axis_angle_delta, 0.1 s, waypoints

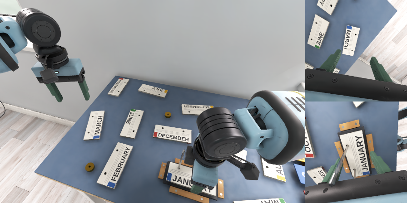R 375 -125 805, 0 -1 -100, -96 29 0, 70. L 573 255 925, -1 0 -100, -9 100 0, 75. Base. Head 0 44. Camera 218 0 1245, 72 0 -69, 0 -100 0

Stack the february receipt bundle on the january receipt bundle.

right position: 1.5 6.1 5.6; rotation: 0.03 0.02 1.00 23.0; gripper: 7.5
left position: 0.0 0.0 0.1; rotation: 0.20 -0.45 -0.87 0.2
base: 0.0 -0.1 0.0
head: -0.3 0.0
